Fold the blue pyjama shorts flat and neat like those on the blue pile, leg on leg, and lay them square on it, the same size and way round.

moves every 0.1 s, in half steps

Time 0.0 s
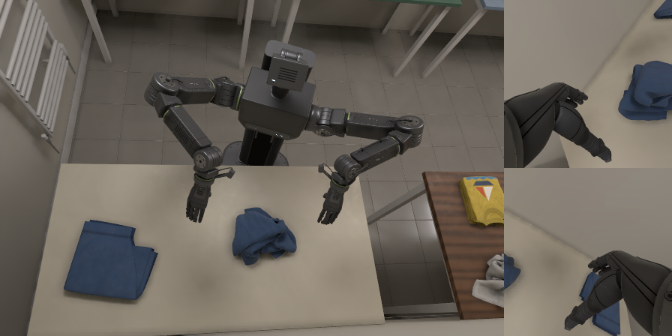C565 R489779339500600500474500403081t513490603i518589604m503590605r489590602l476588586e452738425 L599793345500600500526500597081t513510603i518411604m503411605r489410602l476412586e670749407

R499498502 L500498502
B498498505
B493494518
L499498504 B487488536
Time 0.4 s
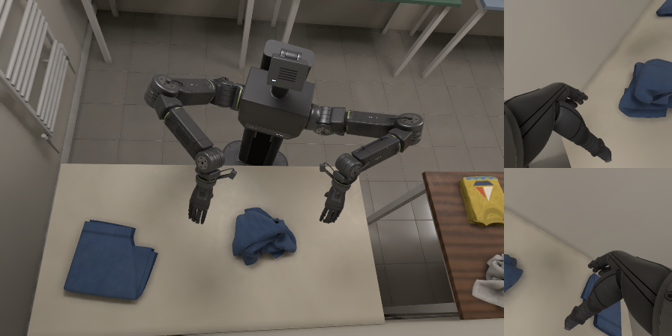C565 R492780338500600501477501403081t513490603i518589604m503590605r489590602l476588586e452738424 L602793348500600500522500597081t513510603i518411604m503411605r489410602l476412586e671749410

B481482552
B478477563
B476476567
B477477565
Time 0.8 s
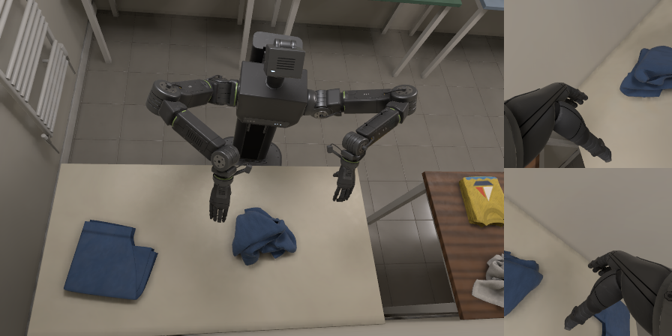C565 R509779341500600500495500400081t513490603i518589604m503590605r489590602l476588586e453737417 L614793370500600500504500600081t513510603i518411604m503411605r489410602l476412586e672749440

B479480558
B484484546
B490490529
R500500500
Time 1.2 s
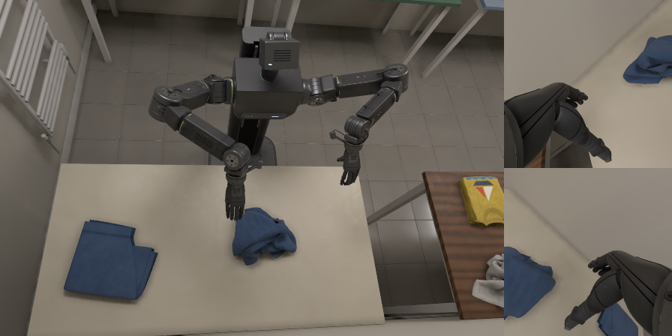C565 R519779343500600500507500400081t513490603i518589604m503590605r489590602l476588586e456738411 L621793384500600500493500600081t513510603i518411604m503411605r489410602l476412586e669749464

hold
hold
hold
hold
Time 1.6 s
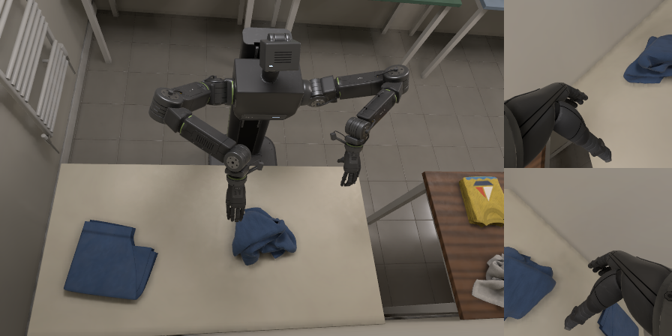C565 R519780342500600500507500400081t513490603i518589604m503590605r489590602l476588586e456738411 L621793383500600500493500600081t513510603i518411604m503411605r489410602l476412586e669749464

hold
hold
hold
hold
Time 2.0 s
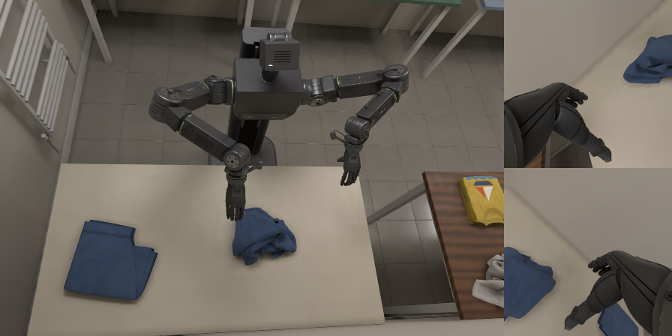C565 R519779342500600500507500400081t513490603i518589604m503590605r489590602l476588586e456738411 L621793383500600500493500600081t513510603i518411604m503411605r489410602l476412586e669749465

L502498501
L514496499499498504500
L533492490498494511500e513528511
L557492482496490519500e521550518
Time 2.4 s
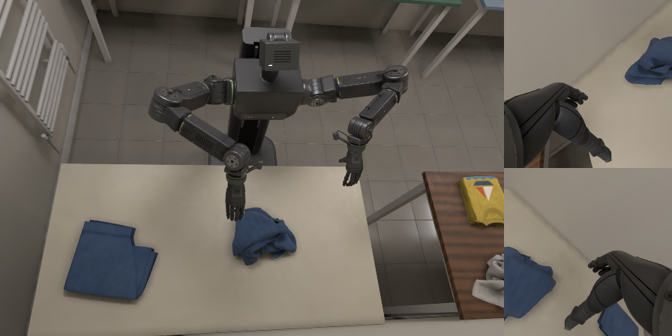C565 R519779342500600500507500400081t513490603i518589604m503590605r489590602l476588586e456738411 L624792382496600500491500600081t513510603i518411604m503411605r489410602l476412586e670751465

L582496472496488528500e526568522
L599508466496490536500e531598519
L605526458496492542500e531622507
L601550449495498548500e526640488
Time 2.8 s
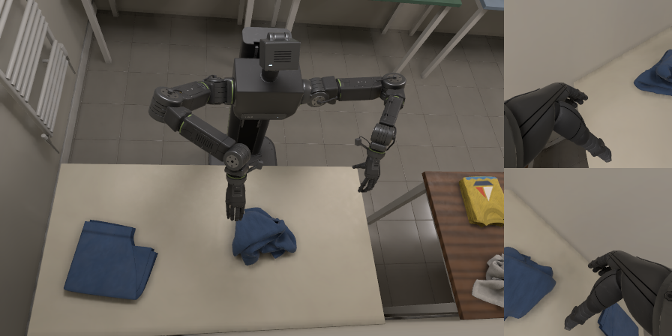C565 R519779342500600500507500400081t513490603i518589604m503590605r489590602l476588586e456738411 L637793377479598497486500599081t513510603i518411604m503411605r489410602l476412586e675766469

L579578434496508552500e515652461
L541604414496520552500e497658427
L490622391495534548500e475658391
L430628371493546541500e452640355
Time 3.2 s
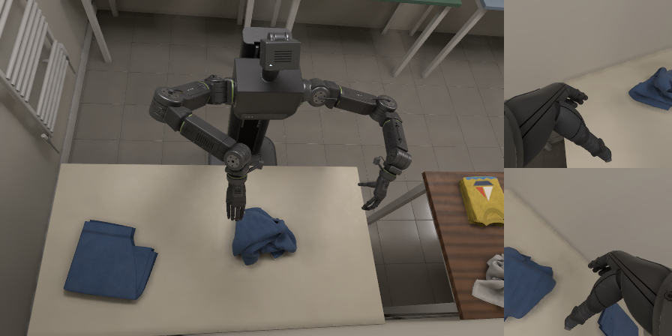C565 R519779342500600500507500400081t513490603i518589604m503590605r489590602l476588586e456738411 L646807364450587499495499600081t513510603i518411604m503411605r489410602l476412586e675791459

L368618357489558531500e428606324
L318596351486566518500e404568307
L282566357480572503500e383522300
L267538373476576485500e366480306
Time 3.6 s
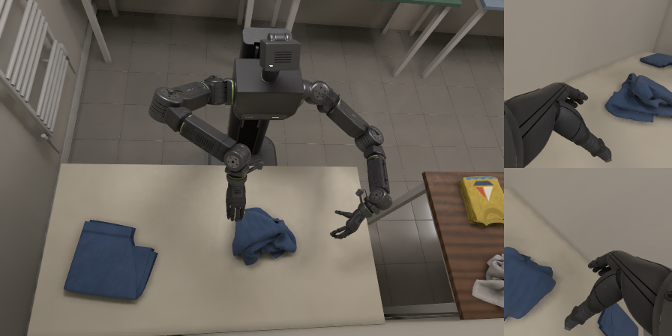C565 R519779342500600500507500400081t513490603i518589604m503590605r489590602l476588586e456737411 L617826338441579516535507593081t513510603i518411604m503410605r489410602l476412586e662805429

L272512393471576472500e354444323
L294490414465572459500e350422347
L322470430462566454500e351404378
L356456442459558450500e360396408
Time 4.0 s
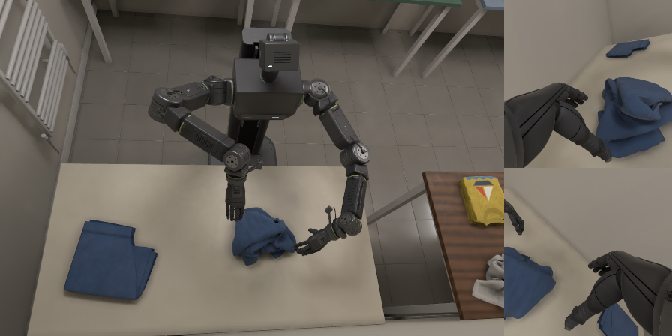C565 R519779342500600500507500400081t513490603i518589604m503590605r489590602l476588586e456737411 L587826324463591521568511573081t513510603i518411604m503410605r489410602l476412586e638795403

L388446453460550452500e372402432
Re503502495 L418442460462540456500e388414455
L443444471468532462500e407430471
L462454480474522471500e434448483
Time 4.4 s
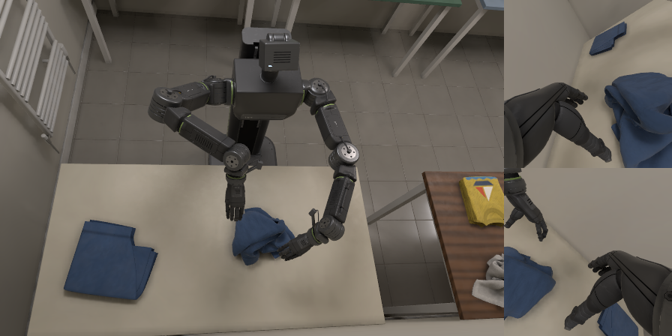C565 R519779342500600500507500400081t513490603i518589604m503590605r489590602l476588586e456737411 L572818316492599507586504551081t513510603i518411604m503410605r489410602l476412586e620780394

L479470489483514481500
L491484496
hold
hold
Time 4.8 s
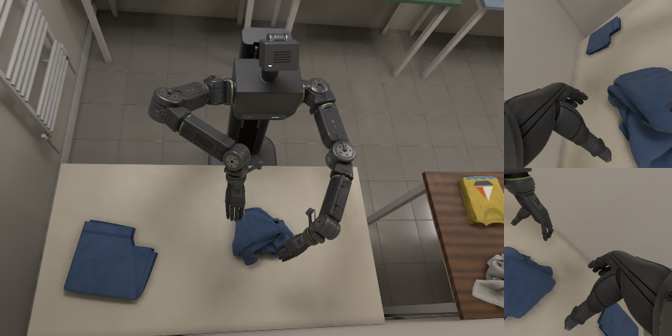C565 R519779342500600500507500400081t513490603i518589604m503590605r489590602l476588586e456737411 L570815314500600500589500545081t513510603i518411604m503410605r489410602l476412586e615776393

hold
hold
hold
L501498506
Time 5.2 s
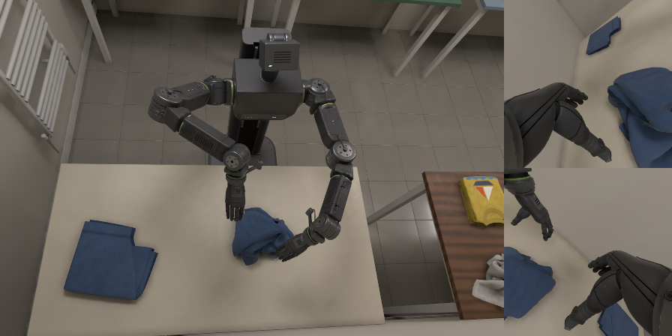C565 R519779342500600500507500400081t513490603i518589604m503590605r489590602l476588586e456737411 L570815314500600500589500545081t513510603i518411604m503410605r489410602l476412586e615776393

L502498508
hold
hold
hold
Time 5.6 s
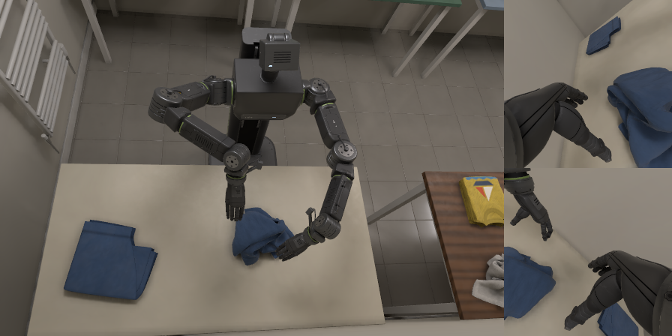C565 R519779342500600500507500400081t513490603i518589604m503590605r489590602l476588586e456737411 L570814315500600500589500545081t513510603i518411604m503410605r489410602l476412586e616776393

L499500504m500501500r500501500
L499512504t500497501i500502501r500503500l500502501
L499526502500502500500t500487503i500506502m500504501r500506500l500504502
L499542502t500496501i500504501m500505500r500504500l500503502
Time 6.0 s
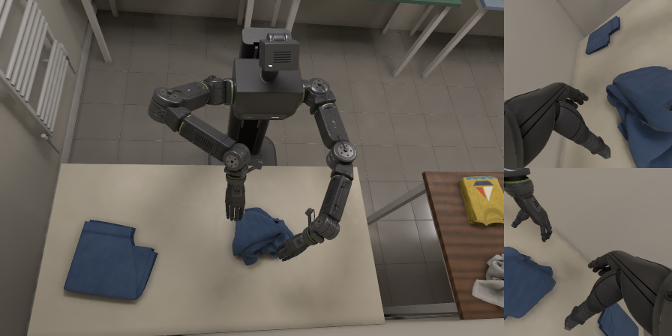C565 R519779342500600500507500400081t513490603i518589604m503590605r489590602l476588586e456737411 L570817314500600500589500545078t513504605i518414605m503413606r490414602l476415587e616777393

L496552501500504500500t500494501i500504501m500503500r500505500l500504502
L496562501t500487502i500507502m500505500
L496568501500504500500t500498499i500500499m500503500r500505500l501500500
L497574503500504500500t500500499m500504500r500504500l500501500
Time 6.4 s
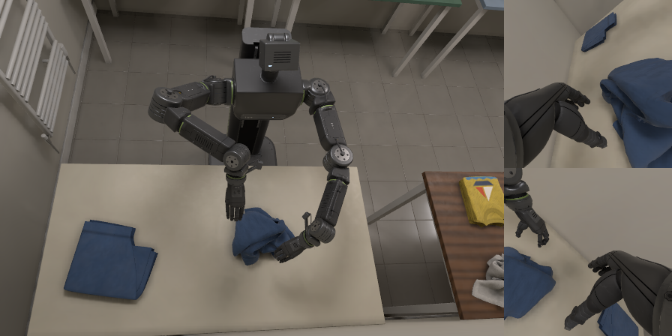C565 R519779342500600500507500400081t513490603i518589604m503590605r489590602l476588586e456737411 L569827314500600500590500543065t513497606i518421607m503418606r490419602l477417588e614782392

L497576503500506500500i500499498m500504500r500505500l500504502
L497576505t500500499i500501499m500504500r500504500l500503502
L497574505t500497500i500504500m500505500r500505500l500506503
L498570507t500496500i500505500m500504500r500504500l500503501
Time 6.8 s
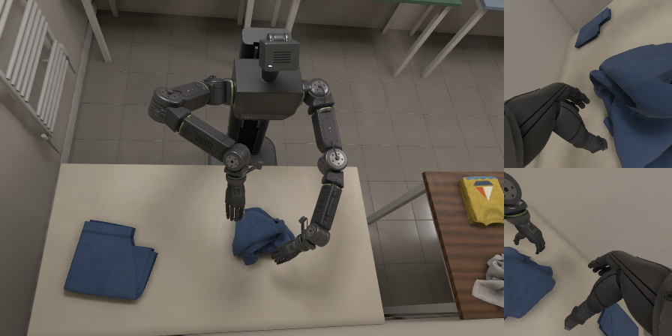C565 R519779342500600500507500400081t513490603i518589604m503590605r489590602l476588586e456737411 L568840314500600501591500541063t513498605i518422605m504423605r490424602l477422591e612789392

L498564507t500496500i500505500m500505500r500505500l500505501
L498556507t500496500i500504500m500505500r500505500l500505501
L499546506t500496500i500505500m500505500
L499530506t500496500i500505500m500504500r500502500
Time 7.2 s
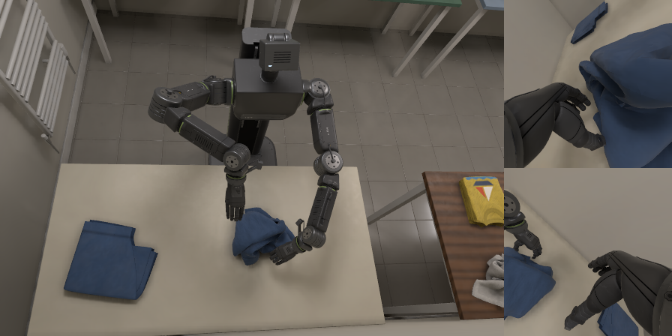C565 R519779342500600500507500400081t513490603i518589604m503590605r489590602l476588586e456737411 L568849314500600501591500541055t513494605i518427605m504428606r490429602l477427592e609795393

Lt500493500r500503500l500504500
Lt501481498i500509500m500505499r500504500l500504500
Lt500498500i500502500m500502500r500501500l500501500
Lt500504500i500499500m500499500r500498500l500497500
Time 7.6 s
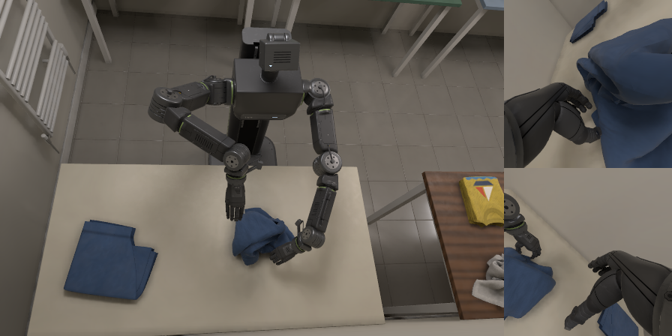C565 R519779342500600500507500400081t513490603i518589604m503590605r489590602l476588586e456737411 L568851315500600500591500541036t513482604i517434605m504432605r490433602l477431592e609796393

Lm500498500
hold
hold
hold
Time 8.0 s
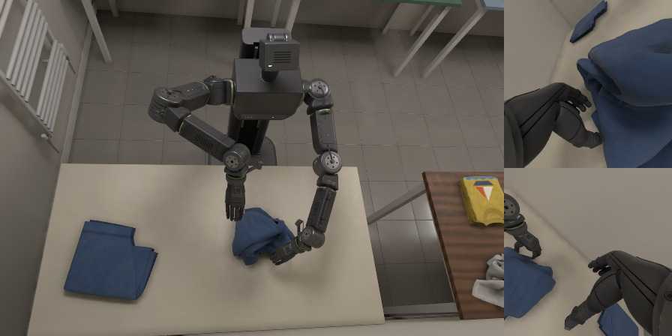C565 R519779342500600500507500400081t513490603i518589604m503590605r489590602l476588586e456737411 L568851314500600500591500541048t513491605i518431605m504430605r490430602l477428592e609796393

hold
L501498504
hold
L501500504
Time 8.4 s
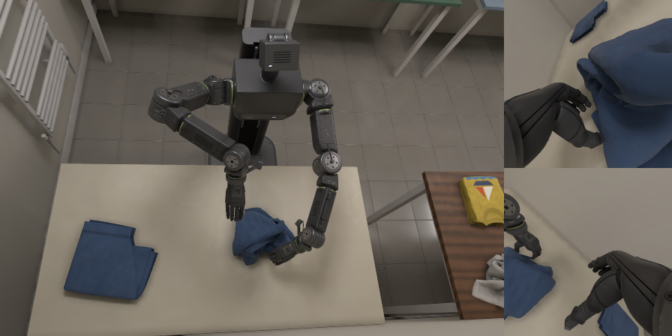C565 R519779342500600500507500400081t513490603i518589604m503590605r489590602l476588586e456737411 L568851314500600500591500541048t513491605i518431605m504430605r490430602l477428592e608796393

L499510506
L500520508
L500528508
L500528508
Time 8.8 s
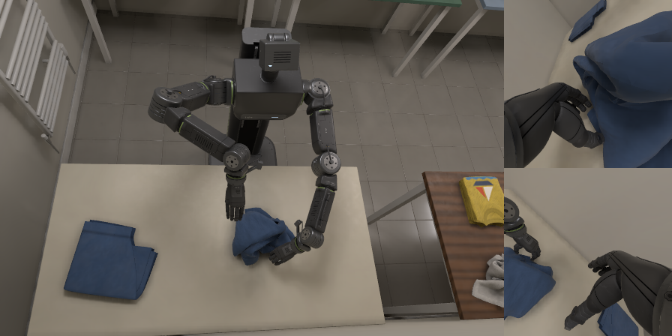C565 R519779342500600500507500400081t513490603i518589604m503590605r489590602l476588586e456737411 L568854315500600500591500541048t513491605i518431605m504430605r490430602l477428592e608797393

L500520508
hold
hold
hold
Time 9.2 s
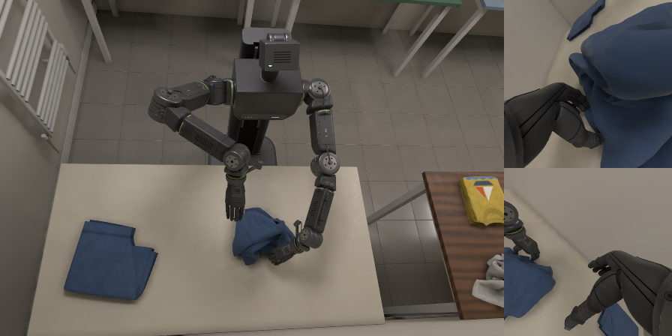C565 R519779342500600500507500400081t513490603i518589604m503590605r489590602l476588586e456737411 L568856315500600501591500541048t512491605i518430605m504430605r490430602l477428592e607799393

hold
hold
hold
L501502504
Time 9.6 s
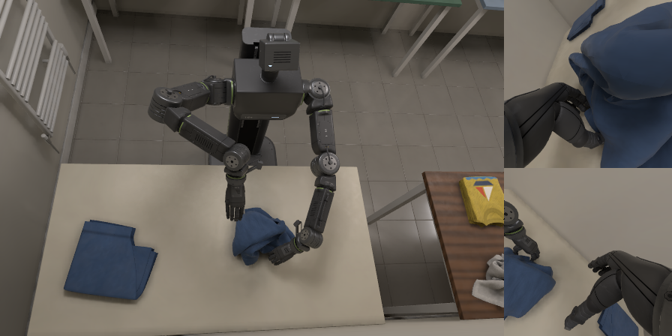C565 R519779342500600500507500400081t513490603i518589604m503590605r489590602l476588586e456737411 L568856315500600501591500541048t512491605i518430605m504430605r490430602l477428592e607799393

L501508504
hold
hold
hold
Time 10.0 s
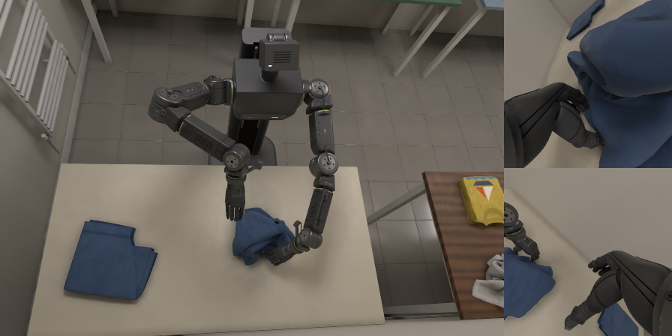C565 R519779342500600500507500400081t513490603i518589604m503590605r489590602l476588586e456737411 L568857315500600501591500541048t512491605i518430605m504430605r490430602l477428592e606799393

hold
hold
L501502506
L501506506
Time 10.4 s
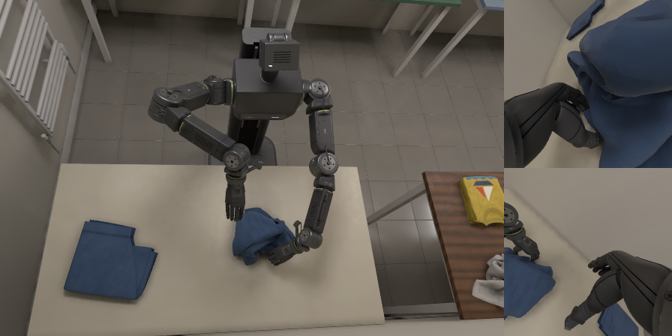C565 R519779342500600500507500400081t513490603i518589604m503590605r489590602l476588586e456737411 L568857315500600500591500541048t512491605i518430605m504430605r490430602l477428592e606799393

hold
hold
Lt501500499
hold
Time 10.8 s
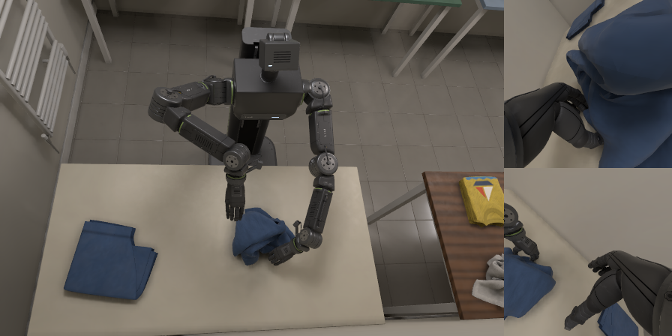C565 R519779342500600500507500400081t513490603i518589604m503590605r489590602l476588586e456737411 L568858315500600501591500541048t512491604i518430605m504430605r490430602l477428592e606800393

hold
Lt501500500
Lt501497501i500501500m500501500r500502500l500501500
Lt501490500i500504500m500502500r500506500l500506500
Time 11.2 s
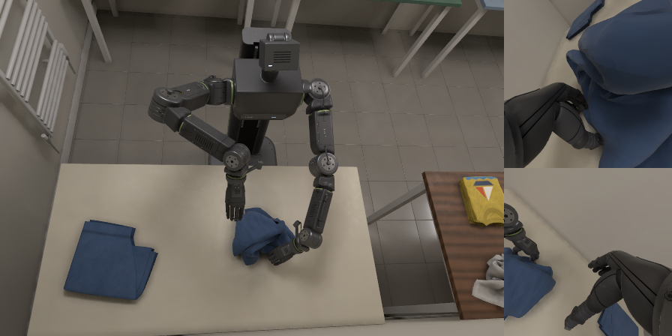C565 R519779342500600500507500400081t513490603i518589604m503590605r489590602l476588586e456737411 L568858315500600500591500541048t513491604i518431605m504431605r490430602l477428592e606800393

Lt501478497i500511499m500506499
Lt503468491i500517497m500509498r500505500l500505500
Lt503472492i500516497m500510499r500505500l500505500
Lt502484495i500511498m500508499r500507500l500507500
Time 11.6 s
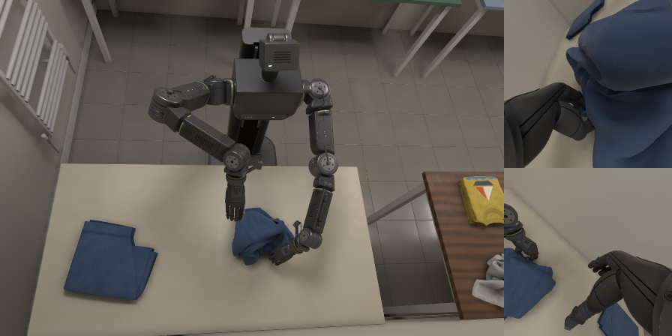C565 R519779342500600500507500400081t513490603i518589604m503590605r489590602l476588586e456738411 L568858315500600501591500541006t515462598i518446603m504440604r490438602l476436592e606800393

Lt500499501i500504500m500505500r500507500l500507500
Lt499504503i500501500m500502500r500504500
Lt498512505i500497501m500499501r500499500l500499500
Lt498517505i500494502m500496502r500496500l500496500
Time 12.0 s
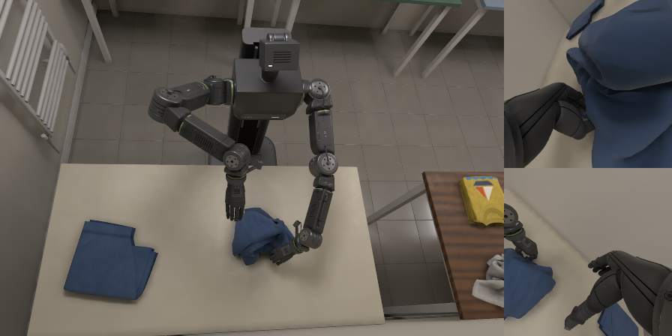C565 R519779342500600500507500400081t513490603i518589604m503590605r489590602l476588586e456737411 L568858315500600500591500541012t513468602i518445604m504442604r490442602l476440592e606800393

Lt499517503i500493501
Lt500515502
Lt500510501i500495500
Lt500503500i500498500
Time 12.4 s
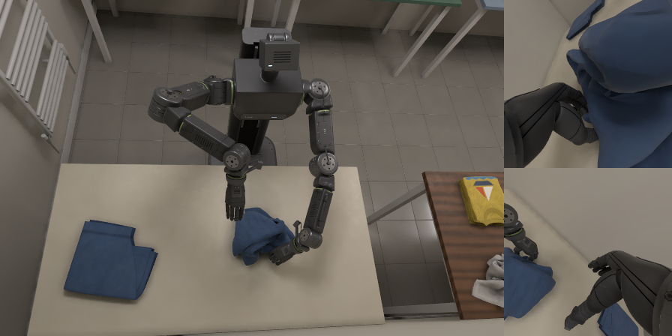C565 R519779342500600500507500400081t513490603i518589604m503590605r489590602l476588586e456737411 L568858315500600500591500541032t513484605i518438605m504440605r490439602l476437592e606800393

Lt500497500i500501500m500501500r500502500l501501500
Lt500495499i500501500r500505500l501505500
Lt501482496i500508499m500504499r500505500
Lt503471491i499513497m500508498r500504500
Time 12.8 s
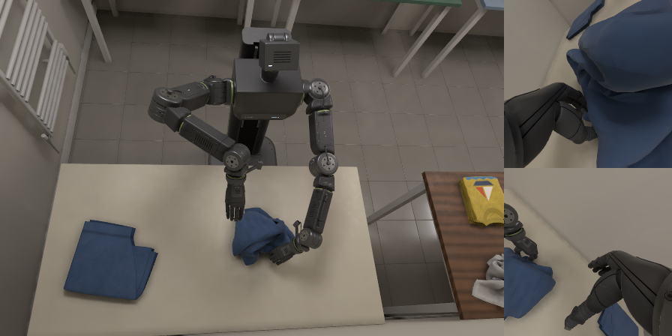C565 R519779342500600500507500400081t513490603i518589604m503590605r489590602l476588586e456737411 L568858315500600500591500541020t513475603i518442605m504443605r490443602l477441592e606800393

Lt504469487i499516495m500509497l500503500
Lt503477490i499514496m500509498r500504500l500504500
Li500512496m500507498r500505500l500505500
hold
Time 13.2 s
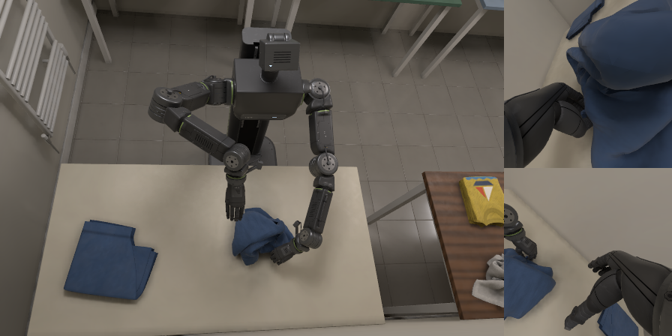C565 R519779342500600500507500400081t513490603i518589604m503590605r489590602l476588586e456737411 L568858315500600500591500541000t514460599i517447604m503450603r490448602l477446592e606800393

L501498504t502485492i500514495m500506498r500504500l500504500
Lt502484491i500515495m500506498r500503500l500503500
hold
Lt502484491i499516495m501506498r500502500l500502500
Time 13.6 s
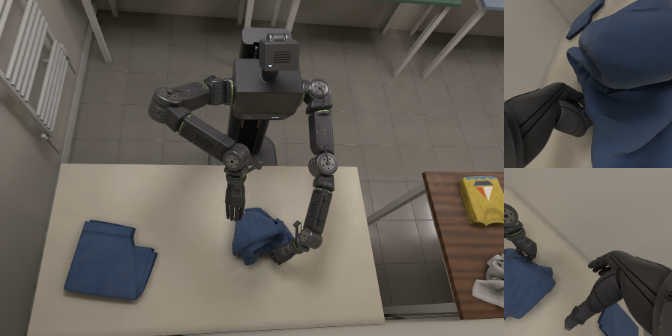C565 R519779342500600500507500400081t513490603i518589604m503590605r489590602l476588586e456737411 L568858315500600500591500541000t515460599i518447604m503453603r490451602l477449592e605800393

Lt502483491r500502500l500502500
Li499517494r500502500
Lt502482490m500506498r500502500l500502500
Lt502482490r500502500
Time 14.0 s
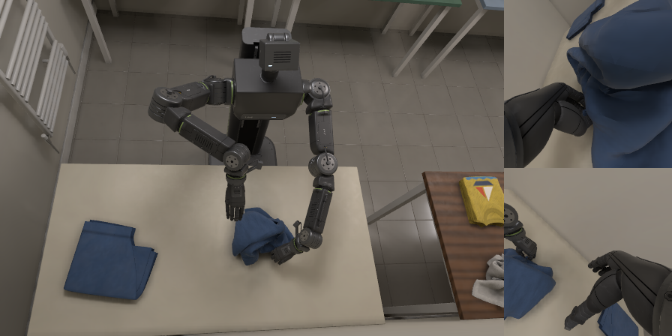C565 R519779342500600500507500400081t513490603i518589604m503590605r489590602l476588586e456737411 L568858315500600500591500541000t516460600i519448605m504453603r490453602l477452592e605800393

Lt501481489i498518493l500502500
Lm500506497
Lt501481489r500501500
hold
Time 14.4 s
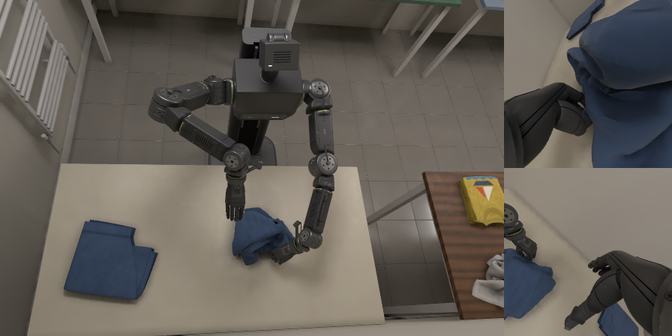C565 R519779342500600500507500400081t513490603i518589604m503590605r489590602l476588586e456737411 L568858315500600500591500541000t516460600i520448605m503455603r490455602l477453592e605800393

Lm501506498r500501500l500501500
hold
Lt501480489
Li497519493r500501500
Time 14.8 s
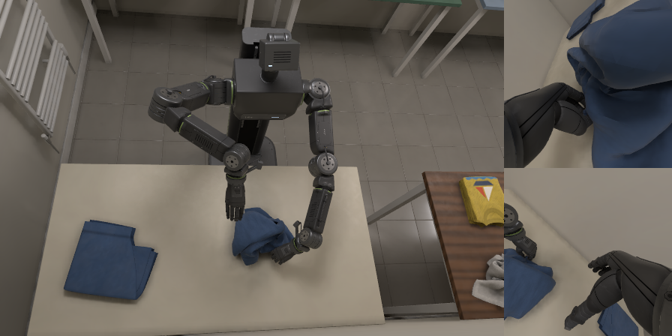C565 R519779342500600500507500400081t513490603i518589604m503590605r489590602l476588586e456737411 L568858315500600500591500541000t516460600i520448605m504455604r490455602l477454592e605800393

Lm500506497
L501494506t501480488l500501500
L501482504t500479488m500507497r500501500e503486497
L500466502i494519492
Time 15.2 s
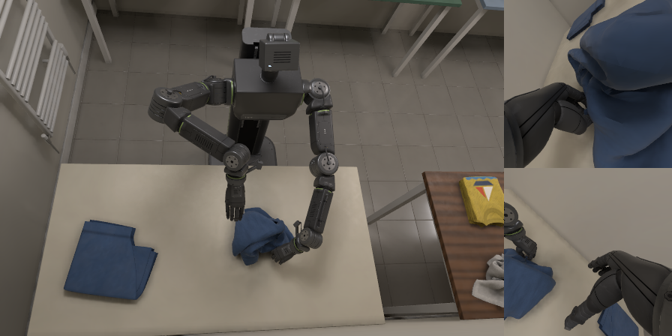C565 R519779342500600500507500400081t513490603i518589604m503590605r489590602l476588586e456738411 L568857315500600501591500541000t517459601i523448606m504456604r490457602l477455592e606799393

L500450500
L500440502t501479487i495521492r500501500l500501500
L501430504i500522491
L503426505500496500500
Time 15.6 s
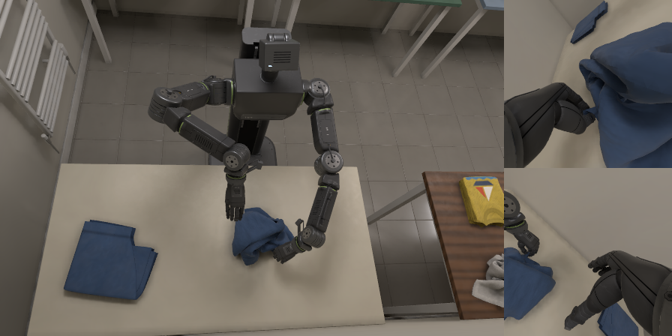C565 R519779342500600500507500400081t513490603i518589604m503590605r489590602l476588586e456738411 L568847314500600500591500541000t515459601i513447606m503457603r490457602l477456592e609794392

L506420507500492500500m501506497
L510418508500488500500t502479487
L513416511500488500500e543450508
L514416515500488500500
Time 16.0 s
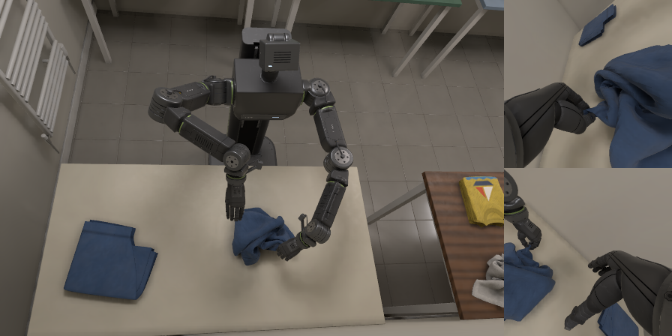C565 R519779342500600500507500400081t513490603i518589604m503590605r489590602l476588586e456738411 L569836315500600500589500546000t515459601i514447606m504457603r490458602l477456592e617787393

L517420519500488500500
L519424520500488502500
L521430520500488502500
L521438520500490500500
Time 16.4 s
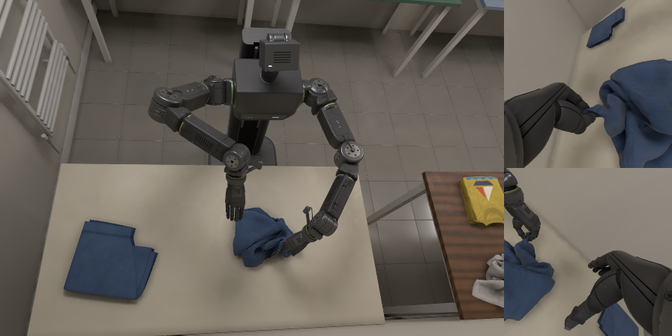C565 R519779342500600500507500400081t513490603i518589604m503590605r489590602l476588586e456738411 L572822318500600500585500553000t515459601i514447606m504457603r490458602l477456592e624779395

L519446518500490500500
L514456517
hold
L504486507
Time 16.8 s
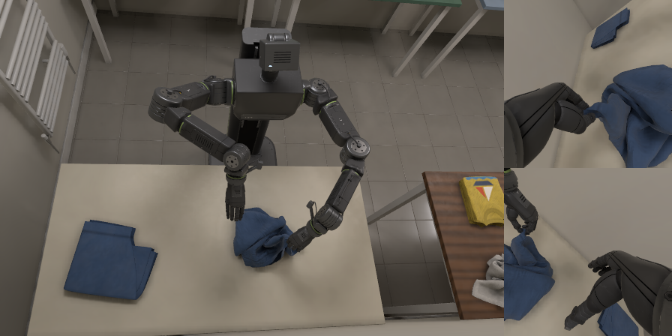C565 R519779342500600500507500400081t513490603i518589604m503590605r489590602l476588586e456738411 L575816320500600500583500556000t515459601i514447606m504457603r490458602l477456592e629775397

hold
hold
hold
hold
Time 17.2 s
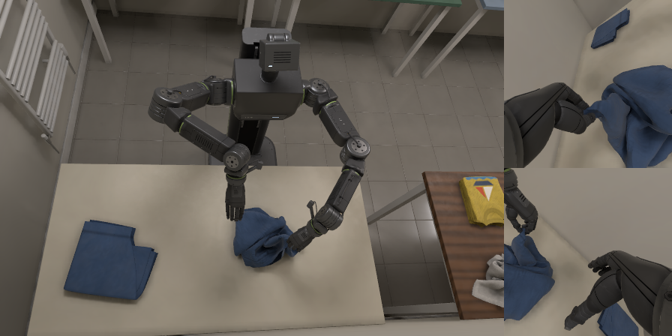C565 R519779342500600500507500400081t513490603i518589604m503590605r489590602l476588586e456738411 L575816320500600500583500556000t515459601i514447606m504457603r490458602l477456592e629775397

hold
hold
hold
hold
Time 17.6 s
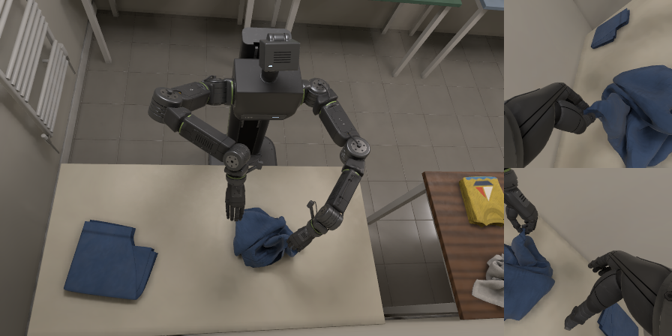C565 R519779342500600500507500400081t513490603i518589604m503590605r489590602l476588586e456738411 L575816320500600500583500556000t515459601i514447606m504457603r490458602l477456592e629775397

hold
hold
hold
hold
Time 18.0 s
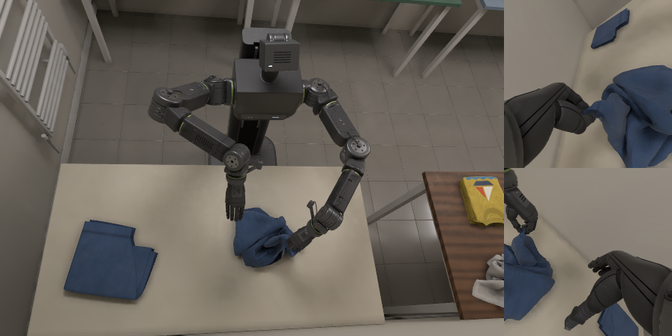C565 R519779342500600500507500400081t513490603i518589604m503590605r489590602l476588586e456738411 L575816320500600500583500556000t515459601i514447606m504457603r490458602l477456592e629775397

hold
hold
hold
hold
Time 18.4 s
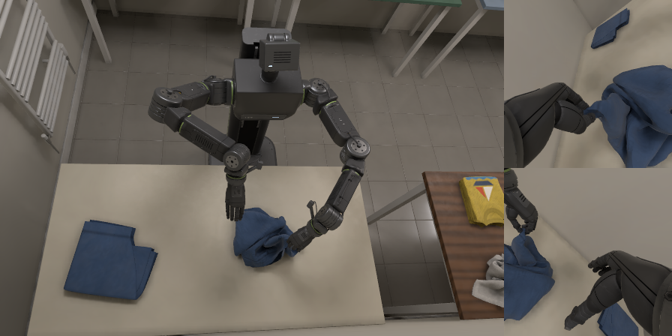C565 R519779342500600500507500400081t513490603i518589604m503590605r489590602l476588586e456738411 L575816320500600500583500556000t515459601i514447606m504457603r490458602l477456592e629775397

hold
R501496504 L501496504
R501490504e501492498 L501490504e496488499
R500480502e501484498 L501480504e496478499
